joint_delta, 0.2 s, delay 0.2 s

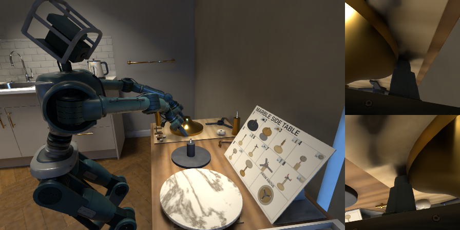R joints 82 -15 -118 49 -118 69 -78, 596 52 29, 54 -24 -81, 41 91 -1, 0. L joints 79 34 -105 50 105 -33 -15, 695 280 29, 53 -24 -81, 42 91 1, 0. Torso joints 311. Base. Camera 152 -922 559, 32 88 -35, 93 -36 -4

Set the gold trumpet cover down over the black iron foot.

R489473503453505494478500 L509499486525481504536500 B500500500
